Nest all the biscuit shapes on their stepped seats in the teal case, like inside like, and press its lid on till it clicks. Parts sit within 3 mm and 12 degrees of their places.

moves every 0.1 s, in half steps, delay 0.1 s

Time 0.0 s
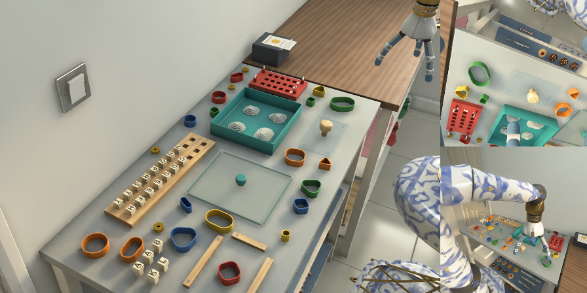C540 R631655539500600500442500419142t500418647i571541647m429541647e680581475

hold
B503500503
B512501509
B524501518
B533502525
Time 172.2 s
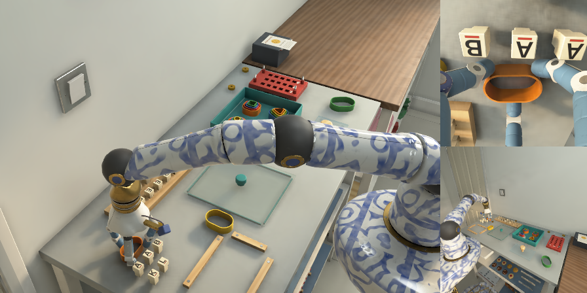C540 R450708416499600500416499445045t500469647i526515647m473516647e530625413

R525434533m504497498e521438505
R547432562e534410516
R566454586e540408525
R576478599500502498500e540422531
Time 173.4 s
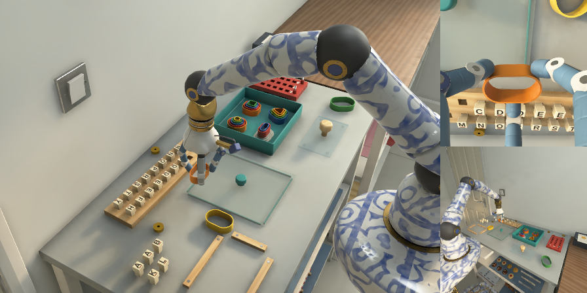C540 R490693468499600500415499447045t500469647i525514647m473515646e550589432

R578500603502502500500e526488547
R580500602e525492549
R578498603500502498500e523496551
R578498603e521502552
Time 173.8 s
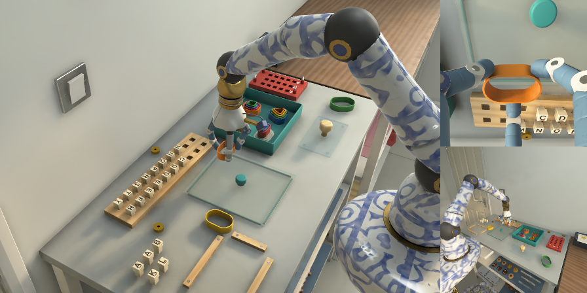C540 R509693493499600500415499448045t500469647i525514647m473515646e558586446

R578500603
R578502601502502500500
R573504593
R565506582
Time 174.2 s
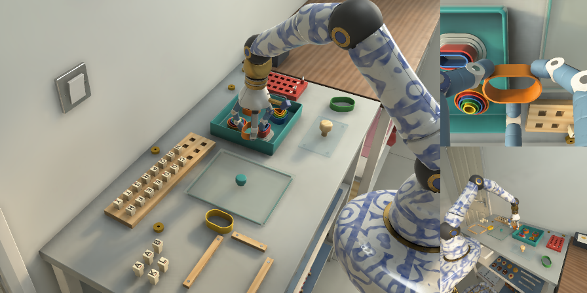C540 R524693512499600500414499448045t500469647i525514647m473515646e561587455

R544512557
R524516531
R510510511
R503502504
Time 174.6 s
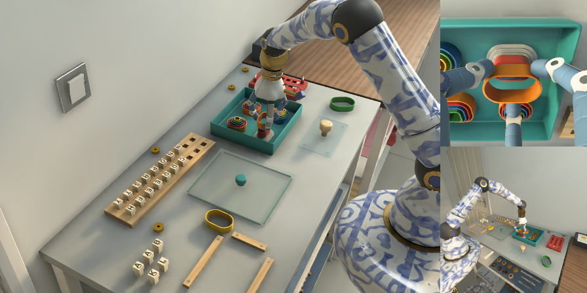C540 R534696525499600500414499449045t500469647i525514647m473515646e564590463

R500500500
hold
hold
R497504496
R495512495498500500500
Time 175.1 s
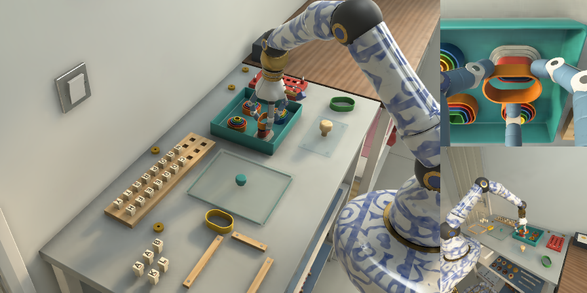C540 R534696526499600500414499449045t500469647i525514647m473515646e564591463

R497524496
R500532500
R500530500
R500522498
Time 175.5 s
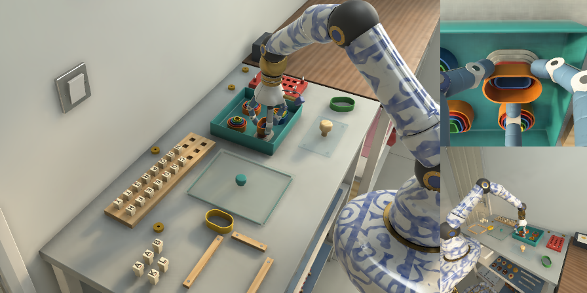C540 R534701525499600499414499449045t500469647i525514647m473515646e563593465

R500516498
R500510500
R500506500
R500504500
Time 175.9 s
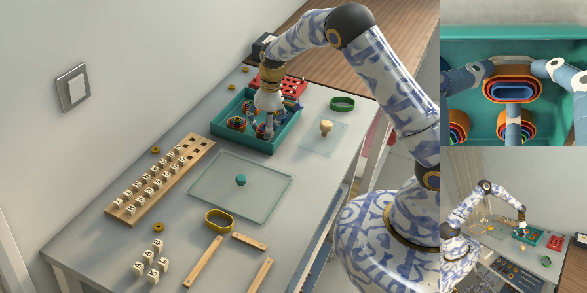C540 R533705525499600499414499449045t500469647i525514647m473515646e562594466

hold
hold
Rt500503500i496499499m503498500
Rt500501500i499500500m501499500
Rt500499500i501500500m499500500
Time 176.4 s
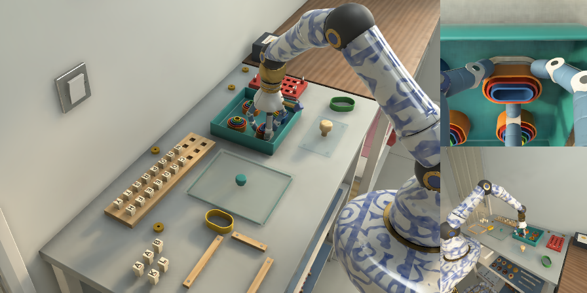C540 R533705525499600499414499449045t500469647i525515647m473516647e562595466

Ri501500500m499501500
Rt500498500i502501500m499501500
Rt500497500i502501500m498501500
Rt500494500i506504500m495503500
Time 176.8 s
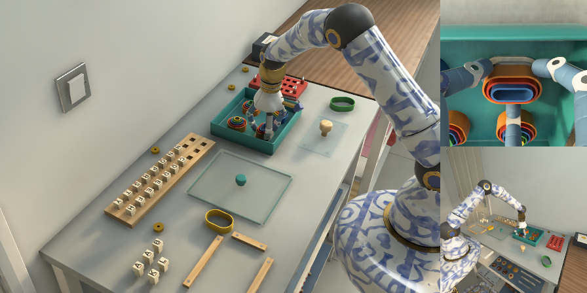C540 R533705525499600499414499449049t500467647i527515647m471516647e562595466

Rt500490500i510506500m491505500
Rt500493500m493504500
Rt500496500
hold
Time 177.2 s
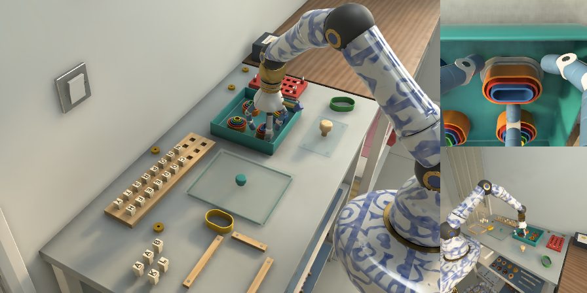C540 R533705525499600499414499449067t500458647i536521647m464521647e562595466

hold
R500496500
R500474500e498492488
R499454496
R491454475500504500500
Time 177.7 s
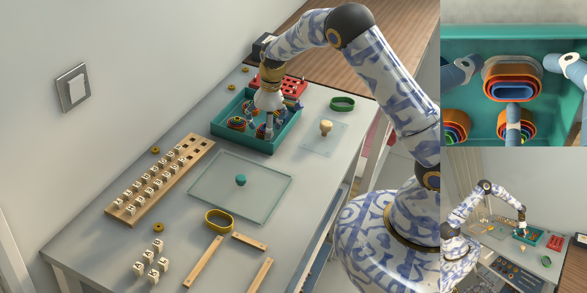C540 R533703525499600499414499449069t500457647i537521647m463521647e562594465

R479464448500508500500
R465478416500512498500
R457490389500516498500
R452498377500522500500
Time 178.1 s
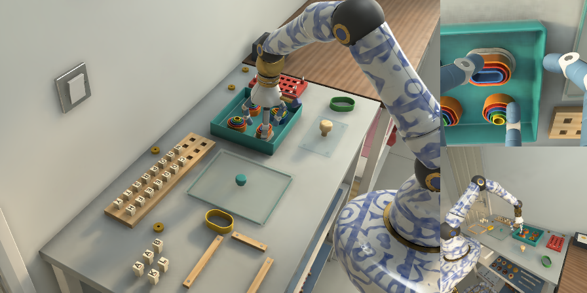C540 R529695514499600500411499454069t500457647i537521647m463521647e563587456

R452500377498524500500
R452500377498526500500e488484427
R452498377498526500500
R452500377500526498500
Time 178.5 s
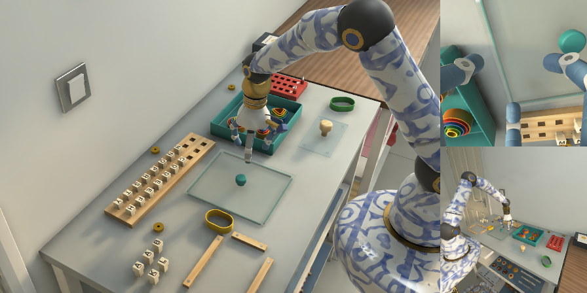C540 R519695487499600500405499470069t500457647i537521647m463521647e561582440

R452500379500528498500
R452500377498526500500
R452502379498522500500
R455512389498518500500e486512439
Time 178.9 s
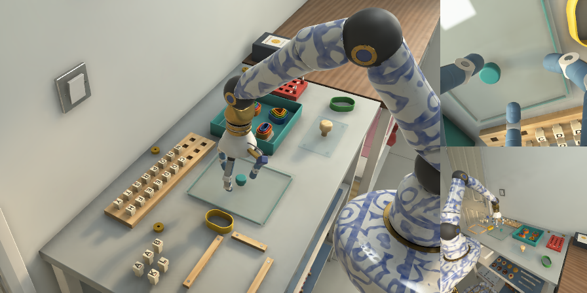C540 R507695457500600500400500492069t500457647i537521647m463521647e559581421

R463524404500516500500
R476530439500510500500
R488530473498504502500
R497518494498502502500
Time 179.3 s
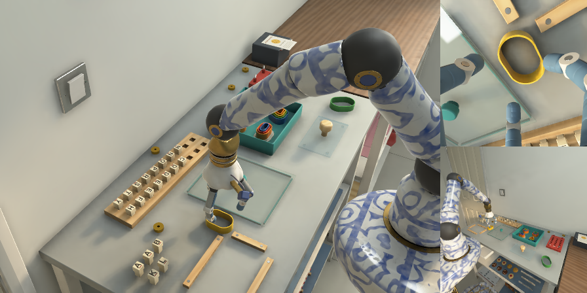C540 R501699441501600501400501501069t500457647i537521647m463521647e556584413

hold
R500500500
hold
Rt500501500i499499500m501500500
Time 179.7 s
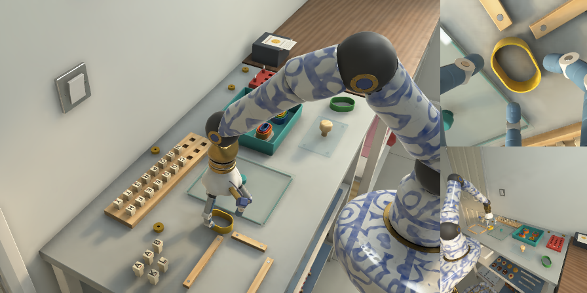C540 R500702440500600500400500502069t500457647i537521647m463521647e555585413

R502506500
R502516500i499500500
R500524500
R500526498
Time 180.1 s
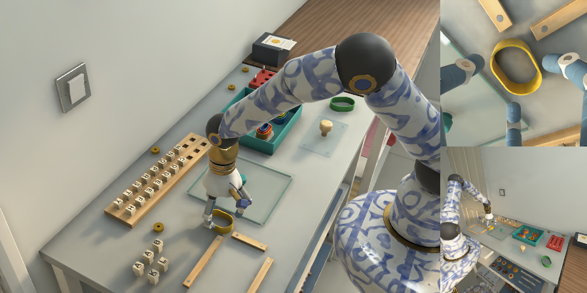C540 R500704440500600500400500502068t500458647i536521647m464521647e554586414

R500520498
R500514500
hold
hold
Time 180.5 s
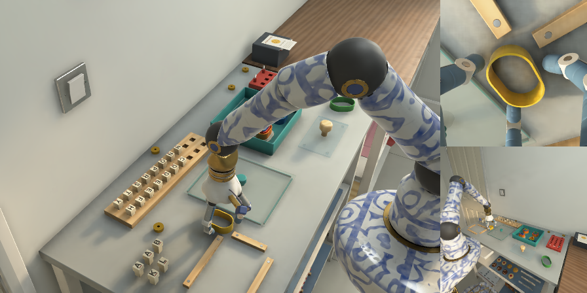C540 R500708439500600500400500502068t500458647i536521647m464521647e551588414

hold
Rt500503500i497498500m502498500
Rt500505500i495497500m504497500
Rt500505500m504497500
Rt500506500i495497500m505498500
